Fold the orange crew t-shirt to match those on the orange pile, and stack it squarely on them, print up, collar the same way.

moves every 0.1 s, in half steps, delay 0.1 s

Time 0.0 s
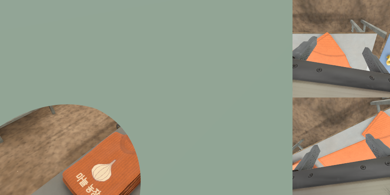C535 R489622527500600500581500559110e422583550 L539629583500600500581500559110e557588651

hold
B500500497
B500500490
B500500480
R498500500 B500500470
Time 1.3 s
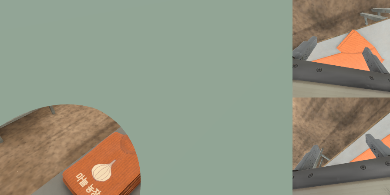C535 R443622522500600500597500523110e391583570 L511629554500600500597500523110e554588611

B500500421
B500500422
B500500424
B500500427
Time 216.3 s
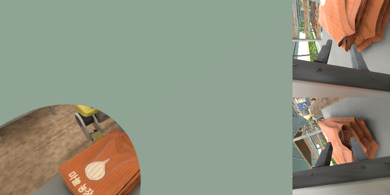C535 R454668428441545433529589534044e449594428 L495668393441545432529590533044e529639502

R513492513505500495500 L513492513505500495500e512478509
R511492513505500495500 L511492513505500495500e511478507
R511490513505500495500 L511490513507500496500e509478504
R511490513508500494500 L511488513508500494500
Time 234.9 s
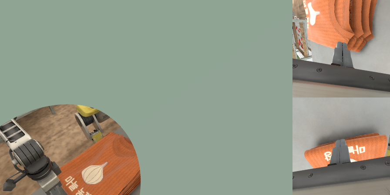C535 R411657337500600500424500565000e357601386 L491660396438567459555574537000e527624491

R500500500
R499502498500500500540
R499512498500500500540
R499526496500500500540
R499538496500500502540e504502499
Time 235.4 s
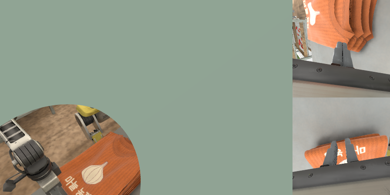C535 R411659336500600500424500565044e358602385 L491660396438567459555574537000e527624491

R499544494500500502540
R499546496500500500530
R499550498
R500548498
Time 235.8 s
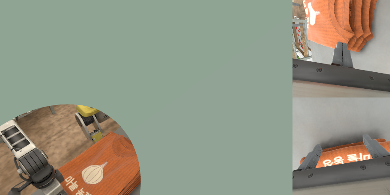C535 R410669335500600500424499565104e359604385 L491660396438567459555574537000e527624491

R502546500500498500500
R502538500
R502526500
R500512500
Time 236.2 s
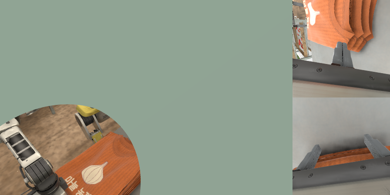C535 R411678335500600500424499565104e360607384 L491660396438567459555574537000e527624491

R500504500
hold
hold
R503500503
R505500505
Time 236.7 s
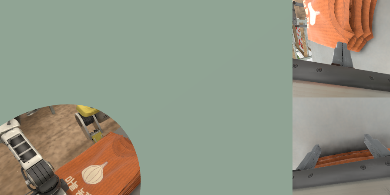C535 R411679335500600500424500565104e360607384 L491660396438567459555574537000e527624491

R508498508
R508498510
R508500510
R508500510
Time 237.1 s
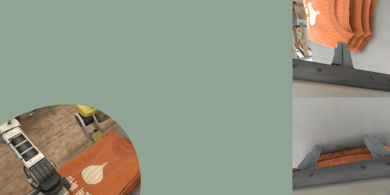C535 R412679337500600500424500565104e360607384 L491660396438567459555574537000e527624491

R510500511500498500500
R507500512
R507500512
R505500512
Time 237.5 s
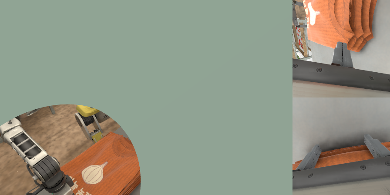C535 R414679340500600500423500564104e360607384 L491660396438567459555574537000e527624491

R505500512
R505500512
R505500514e495494503
R503500513e495492503
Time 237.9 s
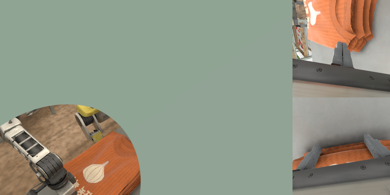C535 R415679342500600500423500564104e359606384 L491660396438567459555574537000e527624491

R504500511
R502500509
hold
hold
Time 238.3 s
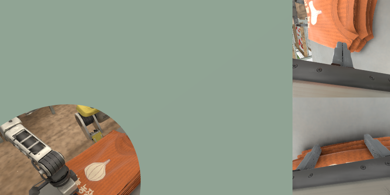C535 R416679344500600500423500564104e359606384 L491660396438567459555574537000e527624491

hold
R500500502
R499500504
R499500506500502498500
R499500506
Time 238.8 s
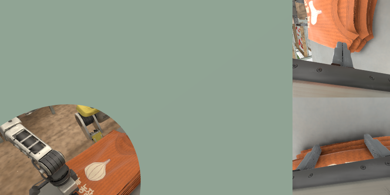C535 R415679345500600500424500565104e358606385 L491660396438567459555574537000e527624491

R499500506
R498500508500502500500
hold
R499500504
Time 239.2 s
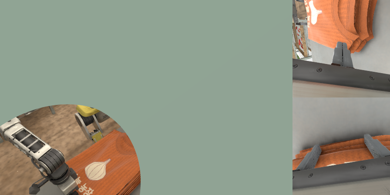C535 R415679346500600500425500566103e357606385 L491660396438567459555574537000e527624491

R500500502500500500500
hold
hold
hold
R488498489 L511484513500500498540
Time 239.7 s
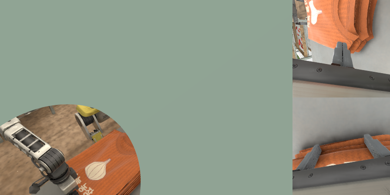C535 R415679346500600500425500566104e357606385 L491660396438567459555574537000e527624491

R477490476 L520468527501498496540
R476466478500502500500 L526454539501496494540
R484442488 L526448545503496495530
R488420497500504502500 L525448551503496495500
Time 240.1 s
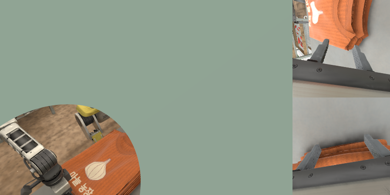C535 R411672342500600500425500566104e354605386 L496651404442570458557572540070e532618499

R491406502e489470510 L522452553503494495500
R493408511500504500500e495478505 L520456554505494497500e519466552
R496418518500506500500e490480508 L518460556505494497500
R497426532 L515464557505492495500
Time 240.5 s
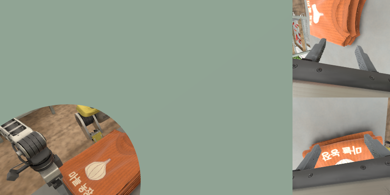C535 R409652344500600500428500569104e352600388 L501641416446573458557569545070e536611510

R500430551500504500500 L515466559506492493500
R501436564502506500500 L512468560505492495500
R503440573502506500500 L510470562505492495500
R504446577500504500500 L509474564505492495500
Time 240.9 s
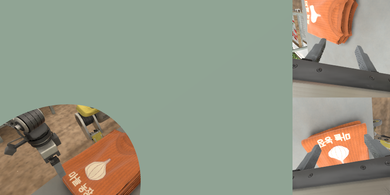C535 R409638358500600500430500572104e347598391 L504634429452577457557564551070e538607523

R504452579500504500500 L509476564505492495500
R504458577502506500500 L508480563505490495500
R505464575502506500500 L508482563505488495500
R504468577502504500500 L508484563507488496500
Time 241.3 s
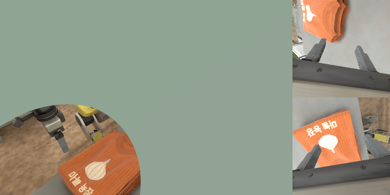C535 R411628375500600500433500574104e345597393 L506629443459580456555560558070e538605536

R505470581502504500500e496482507 L505484565507488496500
R507474584500506500500e498478508 L503488566507488496500
R507478584500506500500 L503490564505488495500
R504484569502504500500 L502492552505490495500
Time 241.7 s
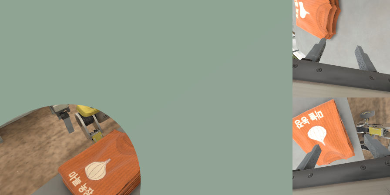C535 R412622393500600499436501577104e344593394 L507627458466583456551555566070e536604549

R504492550 L499496537505492497500
R502498525 L500498518
hold
R502500500 L500500500
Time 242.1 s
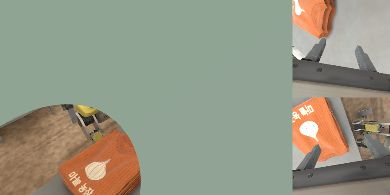C535 R412621400500600500437500577104e345592394 L507626463469585457550553569070e535604554

hold
hold
hold
hold
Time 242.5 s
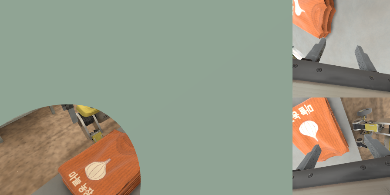C535 R412621400500600500437500577104e345591394 L507626463469585457550553569070e535605553

hold
hold
hold
hold
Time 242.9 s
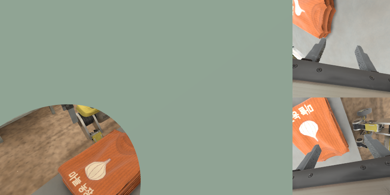C535 R412621400500600500437500577104e345591394 L507626463469585457550553568070e535605553

hold
hold
hold
hold
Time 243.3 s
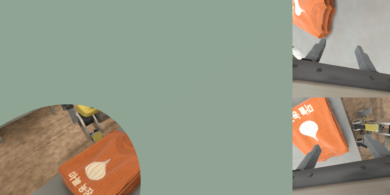C535 R412621400500600500437500577104e345591394 L507626463469585457550553568070e535605553

done
